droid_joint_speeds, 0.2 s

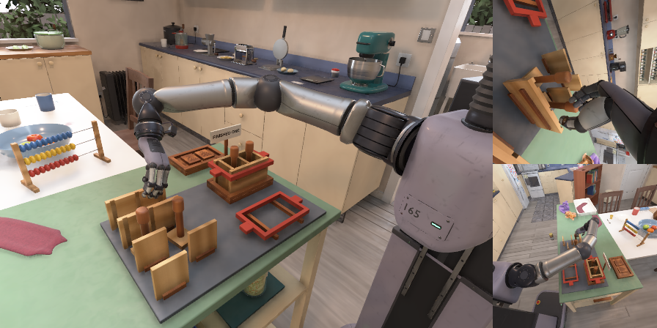R joints 110 67 61 59 -35 -83 -125, 521 -378 145, 40 9 -91, -22 98 0, 28, tips 13 19 105, 18 59 105, 3 60 105, -10 60 102. Torso joints 745. Base. Camera 601 182 514, -44 -76 -48, -88 48 5

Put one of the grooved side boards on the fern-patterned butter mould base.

[-0.11, 0.00, -0.03, 0.00, 0.02, 0.11, -0.11, 0.65, 0.000, 0.000, 0.000, 0.000, 0.000, 0.000, 0.000, 0.000, 0.000, 0.000, 0.000, 0.000, 0.000, 0.000, 0.000, 0.00]
